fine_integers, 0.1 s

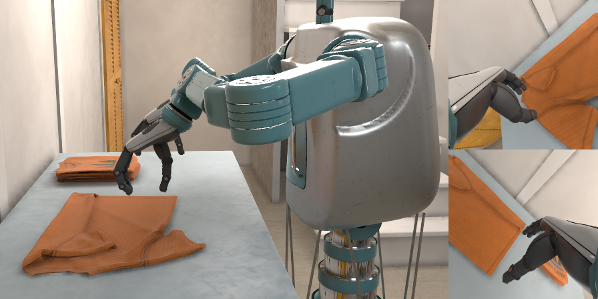R 459 -198 914, 0 0 -100, 100 0 0, 96, tips 15 -10 124, 21 100 125, 4 104 125. L 474 173 925, 0 0 -100, -100 -4 0, 51, tips 15 -14 124, 21 -80 126, 4 -80 125. Base. Camera 411 1287 1247, -8 -97 -22, -100 8 1
45920,-19819,91358,22205,22187,21,9600,1540,-1002,12367,2095,10010,12496,412,10435,12494,47427,17261,92523,-22621,21796,17,5142,1514,-1370,12421,2092,-8029,12551,398,-7996,12517,0,0,0

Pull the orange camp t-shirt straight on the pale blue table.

45300,-19581,90568,22339,22046,26,7483,1538,232,12418,2096,8608,12533,416,9108,12494,45930,16550,92071,-23461,20802,-80,4574,1513,-1646,12422,2093,-7813,12550,398,-7853,12517,1,0,0
